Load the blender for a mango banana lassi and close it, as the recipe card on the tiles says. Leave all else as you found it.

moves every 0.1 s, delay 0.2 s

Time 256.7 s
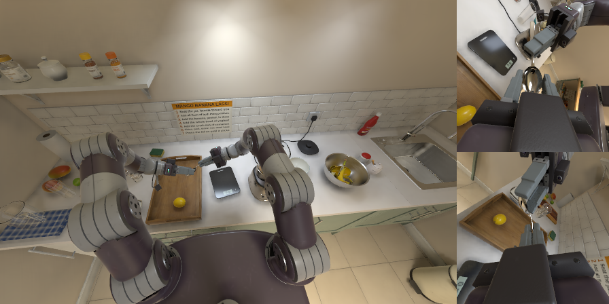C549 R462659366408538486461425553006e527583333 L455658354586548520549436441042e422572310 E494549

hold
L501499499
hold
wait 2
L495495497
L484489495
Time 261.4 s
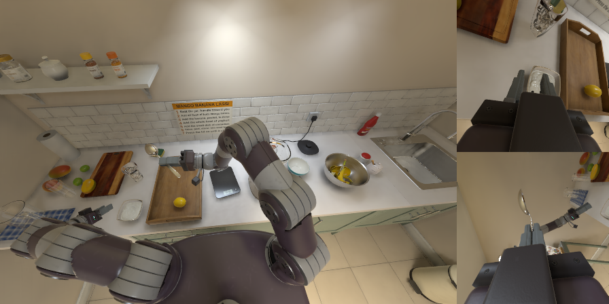C549 R433619340401493492491596525006e511565316 L337706327511564576596473509036e376617273 E494549

hold
R502499498
hold
R502499499
hold
R502499499
L502501500
L505513505
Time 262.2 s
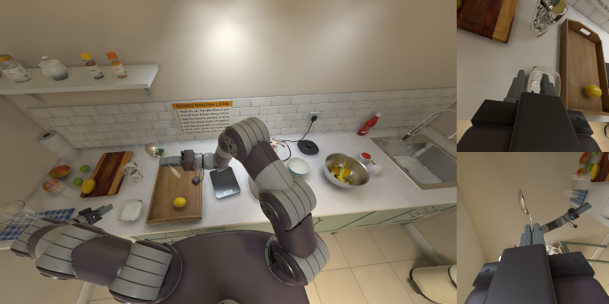C549 R433619340401493492491596525006e511564316 L337706327511565576596473509036e376617273 E494549

L509526510
L510532512
L509530510
L508524506
L507518502
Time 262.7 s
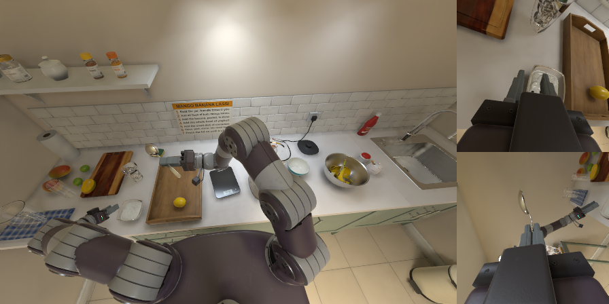C549 R433619340401493492491596525006e511564316 L340716331512565576596472509036e377626276 E494549

L507515499
L506512499
L503507500
hold
hold
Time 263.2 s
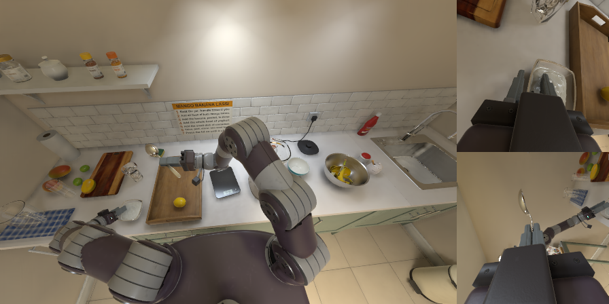C549 R433619340401493492491596525006e511564316 L343727333511564576596472509036e380637277 E494549

L502498499500500500484
hold
hold
hold
L501498499500500500489
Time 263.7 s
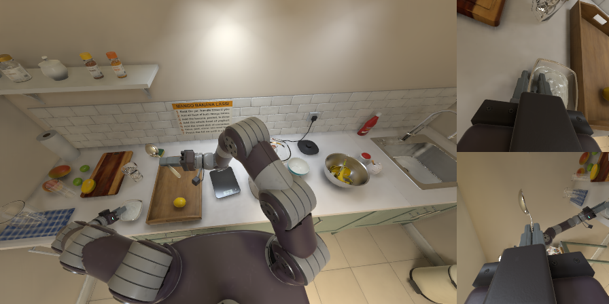C549 R433619340401493492491596525006e511564316 L343728333511565576596472509020e380637277 E494549

hold
hold
L501498499500500500495
hold
hold
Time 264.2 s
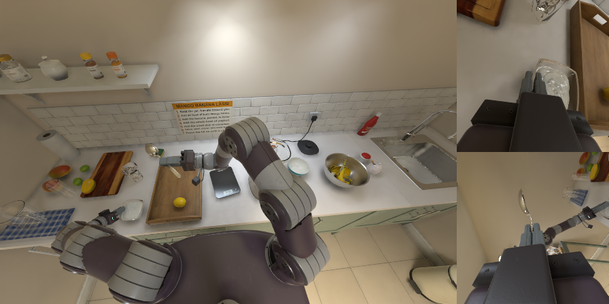C549 R433619340401493492491596525006e511564316 L343728333512565575596472509008e380637277 E494549

hold
hold
hold
L501495499
L501490499
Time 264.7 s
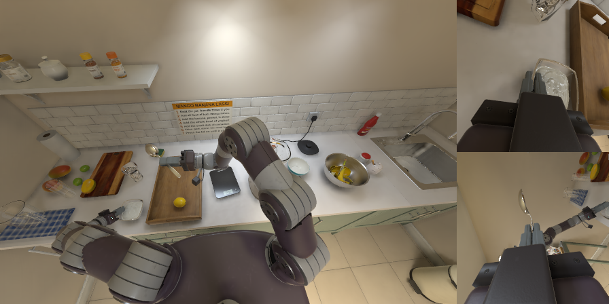C549 R433619340401493492491596525006e511564316 L343728333512565575595472509007e380638277 E494549

L501484499
L502479499
L502472498
Re499500499 L502467498e499473499
L502465499
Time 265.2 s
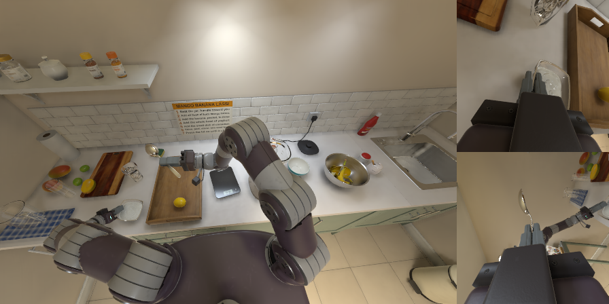C549 R433619340401493492491596525006e512564315 L343722333511565575596473510008e379630277 E494549

L503467499
L502479499
hold
hold
L501497499
